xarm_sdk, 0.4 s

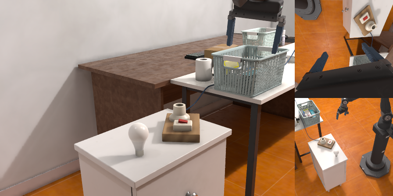R 239 452 312, 9 15 -98, -25 96 12, 110. Camera -519 27 450, 63 71 -32, 74 -67 -4
arm.set_servo_cartesian([238.7, 451.8, 311.9, 173.0, 7.2, -166.2])
arm.set_gripper_position(850)

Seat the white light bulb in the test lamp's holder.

arm.set_servo_cartesian([212.0, 470.6, 306.7, 165.2, 3.7, -175.2])
